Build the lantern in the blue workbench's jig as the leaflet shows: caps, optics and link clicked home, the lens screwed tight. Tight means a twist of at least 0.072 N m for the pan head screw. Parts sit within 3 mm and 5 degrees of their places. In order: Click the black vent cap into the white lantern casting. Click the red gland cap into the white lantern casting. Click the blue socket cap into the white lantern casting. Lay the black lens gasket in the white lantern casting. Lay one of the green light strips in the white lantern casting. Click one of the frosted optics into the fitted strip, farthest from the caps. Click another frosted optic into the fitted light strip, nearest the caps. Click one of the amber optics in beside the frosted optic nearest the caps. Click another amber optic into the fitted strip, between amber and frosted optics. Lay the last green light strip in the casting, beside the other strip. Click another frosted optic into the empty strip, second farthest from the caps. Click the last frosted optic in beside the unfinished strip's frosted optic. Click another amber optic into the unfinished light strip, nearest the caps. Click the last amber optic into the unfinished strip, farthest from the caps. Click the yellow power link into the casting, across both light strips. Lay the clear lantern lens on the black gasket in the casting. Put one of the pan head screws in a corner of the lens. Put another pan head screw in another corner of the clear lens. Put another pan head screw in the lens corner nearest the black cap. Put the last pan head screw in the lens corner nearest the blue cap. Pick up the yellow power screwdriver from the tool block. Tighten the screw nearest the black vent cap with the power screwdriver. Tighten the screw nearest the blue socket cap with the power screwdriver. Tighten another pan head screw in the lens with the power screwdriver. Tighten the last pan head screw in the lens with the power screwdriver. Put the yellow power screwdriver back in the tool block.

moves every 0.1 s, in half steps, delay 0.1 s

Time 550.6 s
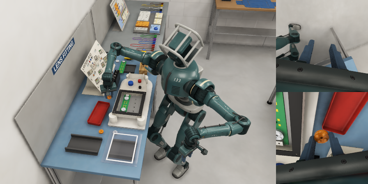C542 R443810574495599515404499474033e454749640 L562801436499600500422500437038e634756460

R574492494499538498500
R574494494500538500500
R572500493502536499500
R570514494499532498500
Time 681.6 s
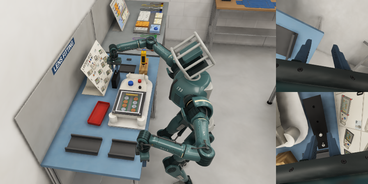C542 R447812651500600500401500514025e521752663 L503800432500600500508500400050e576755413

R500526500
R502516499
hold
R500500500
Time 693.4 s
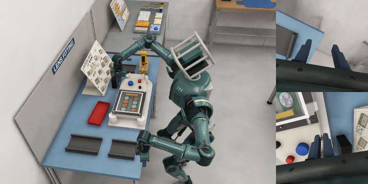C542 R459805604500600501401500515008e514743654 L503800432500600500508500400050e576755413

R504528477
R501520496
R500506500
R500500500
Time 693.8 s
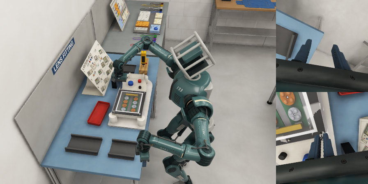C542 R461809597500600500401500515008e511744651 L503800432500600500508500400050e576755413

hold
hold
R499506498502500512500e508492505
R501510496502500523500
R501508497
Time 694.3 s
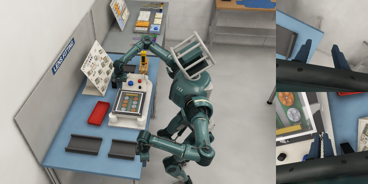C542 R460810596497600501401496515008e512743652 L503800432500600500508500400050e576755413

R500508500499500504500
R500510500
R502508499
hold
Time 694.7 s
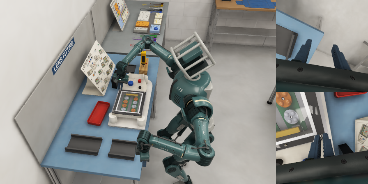C542 R461812596489599501402489515008e513744653 L503800432500600500508500400050e576755413

R500502500
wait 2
R500504500
R500508500
R500512500
R500516500
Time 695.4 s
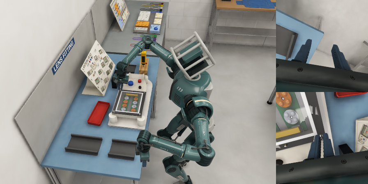C542 R461812596489599501402489515008e513744653 L503800432500600500508500400050e576755413

R500518500
hold
hold
R498512501
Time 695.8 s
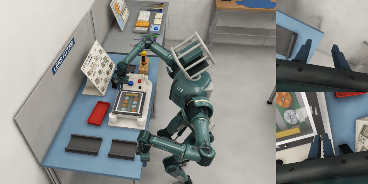C542 R461812596489599501402489515008e513744653 L503800432499600500508500400050e576755413

R496506501
R496506499
R499506496
R504506499
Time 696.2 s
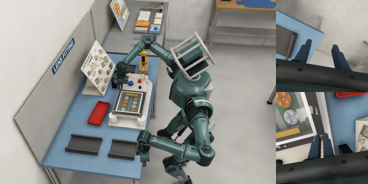C542 R460812596489599501402489515008e513744653 L503800432500600500508500400050e576755413

R504506501
R503506503
R502506506
R500506506
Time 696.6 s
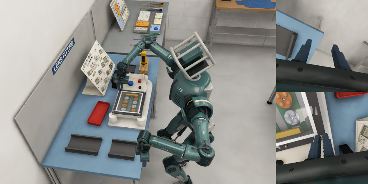C542 R461812596489599501402489515008e513744653 L503800432500600500508500400050e576755413

R498506505
R494502502
R497498497
R499498496
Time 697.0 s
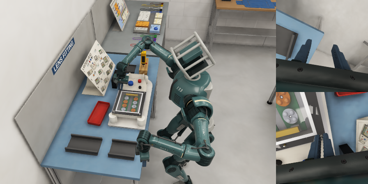C542 R461813596490599501402490515008e513744653 L503800432500600500508500400050e576755413

R501500497
hold
hold
hold
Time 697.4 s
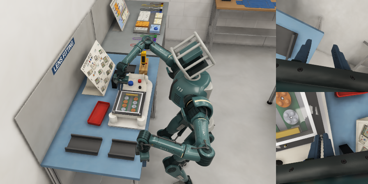C542 R461813596489599501402489515008e513744653 L503800432500600500508500400050e576755413

hold
R500502500
R498504501
R498508501
R500508500
R500508500
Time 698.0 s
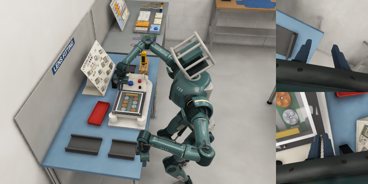C542 R461814596489599501402489515008e513745653 L503800432500600500508500400050e576755413

L500500500
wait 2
R498504501
R496504499
R497506497
R499506496
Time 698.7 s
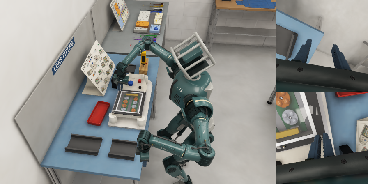C542 R461814596490599501402490515008e512745653 L503800432500600500508500400050e576755413

R501506497
R504506499
R504506501
R503506503
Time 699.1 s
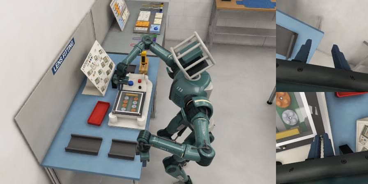C542 R461814596489599501402489515008e513745653 L503800432500600500508500400050e576755413

R499506504
R498506505
R494504502
R496504499
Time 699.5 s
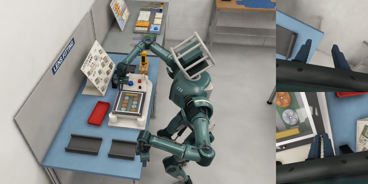C542 R461814596489599501402489515008e513745654 L503800432500600500508500400050e576755413

R497504499
R499504498
hold
hold
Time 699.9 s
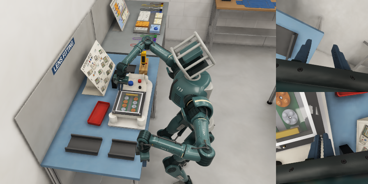C542 R461814596489599501402489515008e512745653 L503800432500600500508500400050e576755413

R496506499
R494506500
R495506498
R498506494
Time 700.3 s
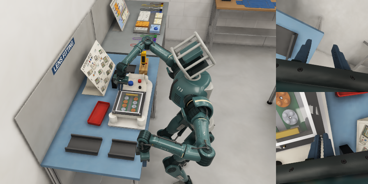C542 R461814596490599501402490515008e512745653 L503800432500600500508500400050e576755413

R502506495
R506504498
R505504502
R502504506
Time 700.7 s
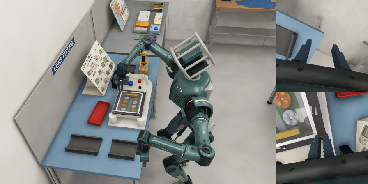C542 R461814596489599501402489515008e512745653 L503800432500600500508500400050e576755413

R498502507
R494502507
R491502503
R491502499
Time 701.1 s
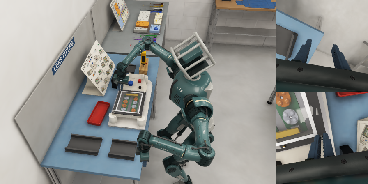C542 R461814596490600500402490515008e513745654 L503800432500600500508500400050e576755413

R494502500
R497502499
hold
hold
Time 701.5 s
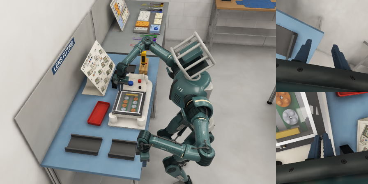C542 R461814596490599501402490515008e512745653 L503800432500600500508500400050e576755413

R498502501501500502514
R498502501501500502511
hold
R502504499
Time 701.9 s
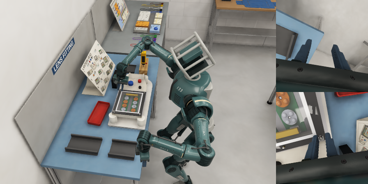C542 R460814596489599501402489515019e512745653 L503800432500600500508500400050e576755413

hold
hold
R502482499e504486499
R502460499
R500452500
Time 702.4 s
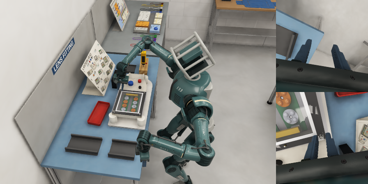C542 R461811596489599501402489515019e513744653 L503800432500600500508500400050e576755413

R500460500
R498478501
hold
R500500500
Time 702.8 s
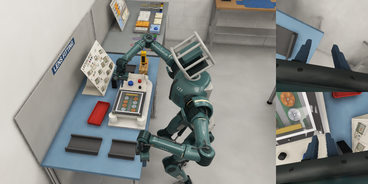C542 R461804596489599501402489515019e514741653 L503800432500600500508500400050e576755413

hold
B500501500
B501504496
B502508489
R499500498 B504514481
B506519474
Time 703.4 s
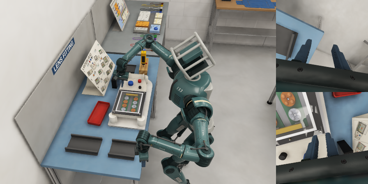C542 R461804596489599502402489517019e515741653 L501800432500600500507500400050e574755412

B508524468
B510528462
B511531458
B511533455
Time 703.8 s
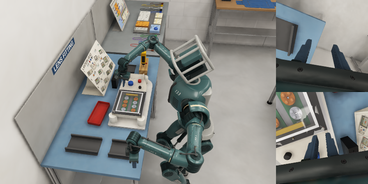C542 R464804598489599503404489526019e524741649 L488800430500600500497500400050e558755403

B511534454
B512534453
B512533454
B511531457
